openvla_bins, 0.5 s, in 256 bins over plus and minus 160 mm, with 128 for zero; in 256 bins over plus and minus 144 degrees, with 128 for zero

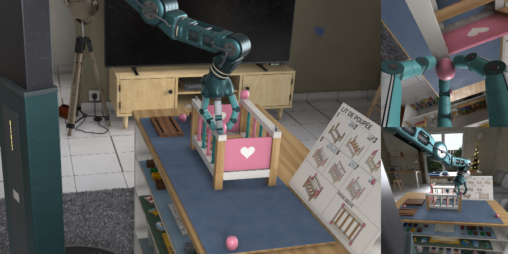R 87 -1 1630, 10 96 27, 81 8 -58, 30, tips 0 -23 151, 21 12 151, -20 12 152. Base. Camera 795, 4 -93 -36

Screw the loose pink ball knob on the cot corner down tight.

129 128 127 128 78 109 51 128 128 128 128 128 128 128 128 128 128 128 128
